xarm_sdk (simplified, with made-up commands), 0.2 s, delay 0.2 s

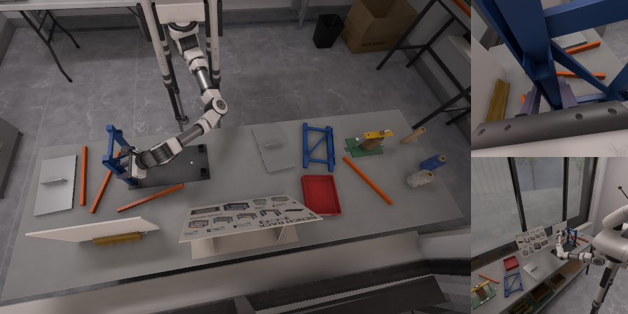R 819 -333 154, -2 -85 -52, -100 3 0, 32. Base. Camera 1215 17 981, -42 13 -90, 19 98 5
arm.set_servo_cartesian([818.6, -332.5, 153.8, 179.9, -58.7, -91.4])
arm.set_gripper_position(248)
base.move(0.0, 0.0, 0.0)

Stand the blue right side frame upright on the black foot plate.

arm.set_servo_cartesian([817.8, -334.5, 152.7, 180.1, -59.3, -91.5])
arm.set_gripper_position(395)
